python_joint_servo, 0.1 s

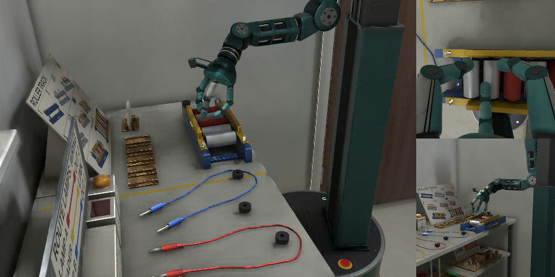R joints -17 -15 104 51 -51 95, 375 176 119, 37 21 -91, -19 -94 -29, 41, tips 0 -29 153, 25 14 153, -25 14 153. Torso joints 773. Base. Camera 277 1278 603, 8 -88 -46, -100 -7 -5
arm.servo_j([-0.304, -0.263, 1.811, 0.890, -0.894, 1.664])
arm.gripper.move(0.041)
arm.move_thumb(0.000, -0.029, 0.153)
arm.move_index(0.025, 0.014, 0.153)
arm.move_middle(-0.025, 0.014, 0.153)
torso.move(0.773)
base.move(0.000, 0.000, 0.000)

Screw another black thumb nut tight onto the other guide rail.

arm.servo_j([-0.468, -0.198, 1.781, 0.849, -1.017, 1.616])
arm.move_index(0.025, 0.015, 0.153)
arm.move_middle(-0.025, 0.015, 0.153)
